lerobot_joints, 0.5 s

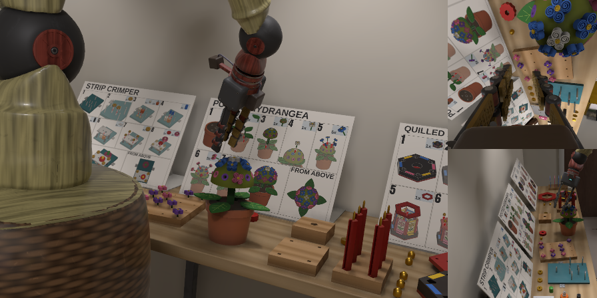R joints 1 -2 40 108 62 36 22, 520 133 208, 22 51 -83, -93 -16 -34, 33. Torso joints 259. Base. Camera -255 -707 412, 67 72 -19, 74 -66 8
{"j1.pos": 1.4, "j2.pos": -1.6, "j3.pos": 40.2, "j4.pos": 108.3, "j5.pos": 61.7, "j6.pos": 36.2, "j7.pos": 21.6, "grip.pos": 25, "t1.pos": 259.5, "forward.pos": 0.0, "left.pos": 0.0, "turn_left.pos": 0.0}

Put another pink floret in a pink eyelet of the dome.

{"j1.pos": -17.8, "j2.pos": 20.1, "j3.pos": 25.2, "j4.pos": 99.5, "j5.pos": 23.8, "j6.pos": 29.0, "j7.pos": 63.9, "grip.pos": 25, "t1.pos": 259.5, "forward.pos": 0.0, "left.pos": 0.1, "turn_left.pos": 0.0}
